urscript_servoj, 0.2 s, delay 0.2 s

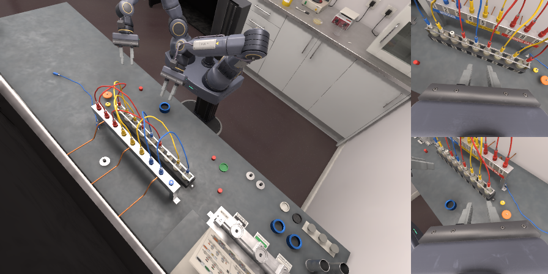R joints 38 11 44 118 16 26 -65, 463 -121 238, 45 55 -70, 77 -64 0, 32. L joints 15 27 57 127 -90 70 109, 441 133 212, 65 22 -73, 31 -95 -1, 32. Torso joints 521. Base. Camera 902 623 956, -49 -24 -84, -67 72 18
servoj([0.6705, 0.1939, 0.7655, 2.0605, 0.2853, 0.4546, -1.1372]) # right
rq_move(180) # right
servoj([0.2536, 0.4677, 0.9998, 2.2172, -1.5736, 1.2261, 1.9091]) # left
rq_move(180) # left
set_torso([0.521])
set_base([0.000, 0.000, 0.0000])

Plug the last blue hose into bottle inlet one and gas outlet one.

servoj([0.6721, 0.1944, 0.7658, 2.0599, 0.2866, 0.4550, -1.1393]) # right
servoj([0.2518, 0.4688, 0.9992, 2.2166, -1.5738, 1.2277, 1.9096]) # left
set_base([0.000, -0.072, 0.0000])
